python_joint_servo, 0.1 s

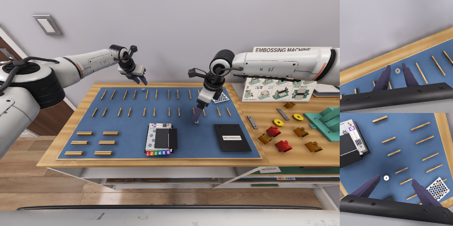R joints 100 34 -108 94 -89 71 1, 523 -152 928, 14 3 -99, 85 -52 10, 114. L joints 88 15 -105 37 -83 50 8, 760 177 924, 48 -13 -87, -25 -97 0, 40. Torso joints 388. Base. Head 0 50. Camera 147 0 1352, 64 0 -77, 0 -100 0
right.servo_j([1.737, 0.593, -1.887, 1.645, -1.556, 1.239, 0.019])
right.gripper.move(0.114)
left.servo_j([1.541, 0.254, -1.824, 0.641, -1.447, 0.880, 0.147])
left.gripper.move(0.040)
torso.move(0.388)
base.move(0.000, 0.000, 0.000)
head.move(-0.001, 0.874)

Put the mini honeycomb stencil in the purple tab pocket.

right.servo_j([1.725, 0.635, -1.885, 1.553, -1.564, 1.199, 0.045])
left.servo_j([1.539, 0.253, -1.824, 0.640, -1.447, 0.878, 0.146])
left.gripper.move(0.041)
torso.move(0.389)
head.move(0.002, 0.873)
